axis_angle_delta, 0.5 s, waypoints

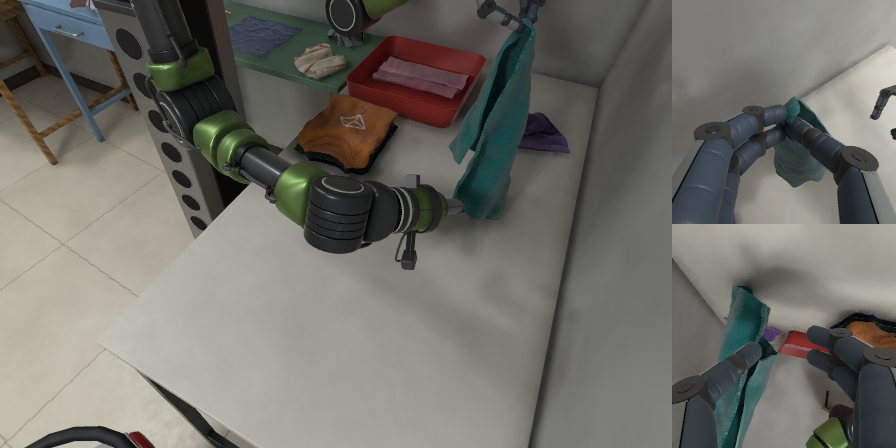R 545 -199 187, 3 77 -64, -95 -18 -26, 40, tips 0 -29 145, 12 28 146, -12 28 146. L 590 7 411, 71 -32 -62, -58 -77 -26, 0, tips 0 10 145, 12 -6 145, -12 -5 147. Base. Camera 604 -670 659, -28 59 -76, 90 43 0

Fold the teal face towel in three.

right position: 0.0 -0.1 0.1; gripper: 3.9; thumb: 0.0 0.0 0.0; index: 0.0 0.0 0.0; middle: 0.0 0.0 0.0
left position: -0.6 -0.5 0.2; rotation: -0.26 0.80 0.55 14.3; thumb: 0.0 -0.9 -0.4; index: 0.0 0.4 -0.2; middle: 0.0 0.9 -0.4
base: 0.0 0.0 0.0
